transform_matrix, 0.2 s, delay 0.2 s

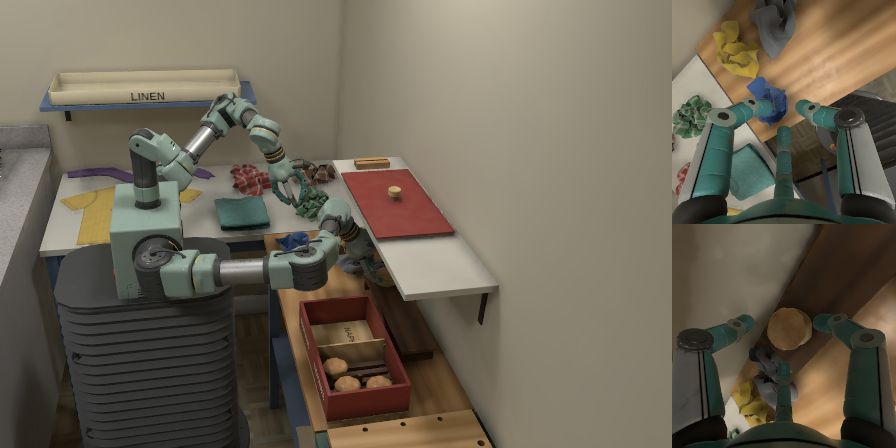R 667 -63 110, 63 0 -78, -78 0 -63, 75, tips 0 -46 146, 40 23 147, -39 23 146. L 448 161 231, 37 -4 -93, -11 -99 0, 32, tips 0 24 146, 21 -12 146, -20 -12 146. Base. Camera 127 -1621 1156, 22 85 -49, 97 -22 4
right matrix: -0.002 -0.778 0.629 0.667 -1.000 0.002 -0.001 -0.063 -0.001 -0.629 -0.778 0.110; gripper: 0.075; thumb: 0.000 -0.046 0.146; index: 0.040 0.023 0.147; middle: -0.039 0.023 0.146
left matrix: 0.922 -0.109 0.372 0.448 -0.100 -0.994 -0.043 0.161 0.374 0.003 -0.927 0.231; gripper: 0.032; thumb: 0.000 0.024 0.146; index: 0.021 -0.012 0.146; middle: -0.020 -0.012 0.146
base: 0.000 0.000 0.000

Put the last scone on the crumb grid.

right matrix: -0.001 -0.829 0.559 0.682 -1.000 0.000 -0.002 -0.060 0.002 -0.559 -0.829 0.090; gripper: 0.076; middle: -0.040 0.023 0.146
left matrix: 0.922 -0.109 0.371 0.449 -0.100 -0.994 -0.043 0.161 0.374 0.003 -0.927 0.231; middle: -0.021 -0.012 0.146
